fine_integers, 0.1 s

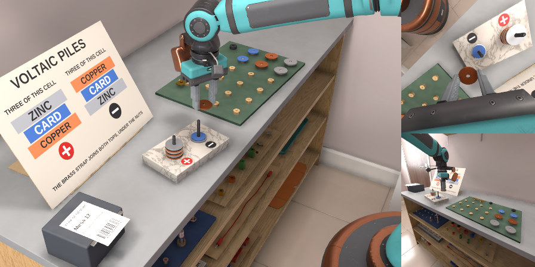R 592 328 108, 0 -1 -100, 14 99 -1, 40. Camera -182 1039 775, 60 -54 -59, -67 -75 1
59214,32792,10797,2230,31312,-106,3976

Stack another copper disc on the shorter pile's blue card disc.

56541,36911,10551,2236,31363,7,2999
